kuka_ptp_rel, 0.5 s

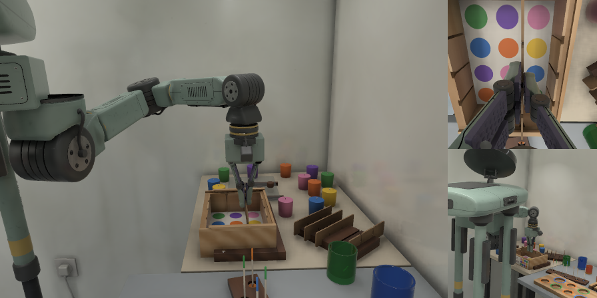R joints -55 100 79 126 75 93 42, 601 -59 89, 0 0 -100, 92 -40 0, 2. Torso joints 618. Base. Camera 301 -653 386, 37 89 -26, 92 -40 -4

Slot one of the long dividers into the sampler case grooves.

PTP_REL {A1 -0.10, A2 -2.48, A3 4.73, A4 1.35, A5 4.69, A6 -2.75, A7 -0.38}
GRIP(0.0)
